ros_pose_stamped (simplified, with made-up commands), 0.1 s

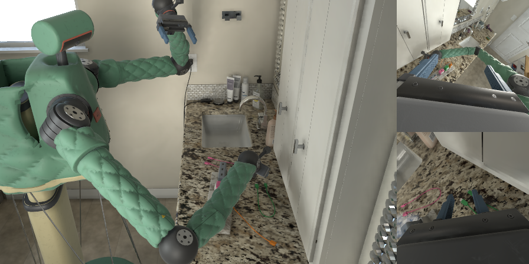R 832 -101 107, 47 55 -69, 67 -73 -13, 43. L 509 14 687, 23 -84 -49, -92 -36 17, 110. Base. Camera 372 -1354 1074, 12 86 -50, 99 -15 -2
right_pose: {position: {x: 0.8319, y: -0.1008, z: 0.1069}, orientation: {x: -0.866, y: -0.309, z: -0.340, w: 0.195}}
right_gripper: {position: 0.0427}
left_pose: {position: {x: 0.5091, y: 0.0144, z: 0.6872}, orientation: {x: 0.735, y: -0.451, z: 0.371, w: 0.344}}
left_gripper: {position: 0.1100}
base: {forward: 0.0000, left: 0.0000, turn_left: 0.000}

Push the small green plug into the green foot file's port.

right_pose: {position: {x: 0.8454, y: -0.0972, z: 0.0863}, orientation: {x: -0.854, y: -0.346, z: -0.348, w: 0.171}}
left_pose: {position: {x: 0.5089, y: 0.0145, z: 0.6873}, orientation: {x: 0.735, y: -0.451, z: 0.371, w: 0.344}}
base: {forward: 0.0001, left: 0.0000, turn_left: 0.000}
